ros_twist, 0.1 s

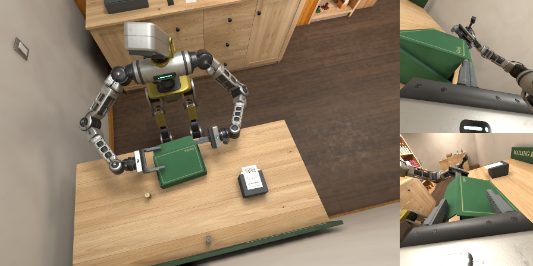R 494 -109 146, -3 99 -13, 100 2 -5, 91. L 449 85 133, 6 -100 3, -83 -3 56, 0. Base. Camera 873 43 1132, -43 6 -90, 23 97 -4

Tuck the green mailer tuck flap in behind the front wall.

right_twist: {linear: {x: 0.014, y: -0.019, z: 0.024}, angular: {x: 0.00, y: 0.37, z: 0.09}}
right_gripper: {position: 0.095}
left_twist: {linear: {x: 0.000, y: 0.000, z: 0.000}, angular: {x: 0.00, y: 0.00, z: 0.00}}
left_gripper: {position: 0.004}
cmd_vel: {linear: {x: 0.000, y: 0.000}, angular: {z: 0.00}}
